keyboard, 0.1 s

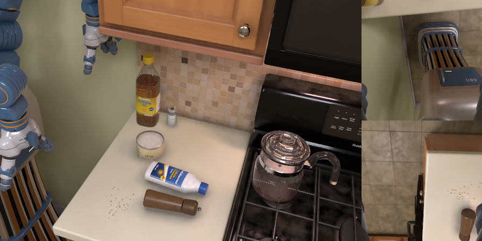R -337 669 677, 0 100 0, 32 0 95, 115, tips 0 -72 116, 15 70 117, -15 70 117. L -222 600 1081, 0 100 0, -32 0 -95, 115, tips 0 72 116, 15 -71 117, -15 -71 117. Camera 931, 3 61 79, 100 -6 0

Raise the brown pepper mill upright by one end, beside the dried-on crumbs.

-
